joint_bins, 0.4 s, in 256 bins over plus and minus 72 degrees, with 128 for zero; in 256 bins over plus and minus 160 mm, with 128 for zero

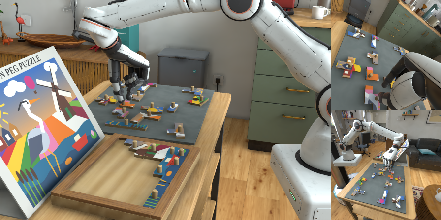R joints 19 43 65 -67 108 85, 621 -331 831, 0 1 -100, -68 -74 -1, 4, tips 21 48 177, 23 84 179, 9 62 105, -14 57 94, -30 55 84. Torso joints 364. Base. Camera 555 983 1301, -5 -93 -37, -100 4 3

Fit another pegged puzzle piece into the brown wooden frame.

135 135 118 128 121 118 7 128 128 128 128 128 128 128 128 128 128 128 128 128 128 128 128 128 128 128
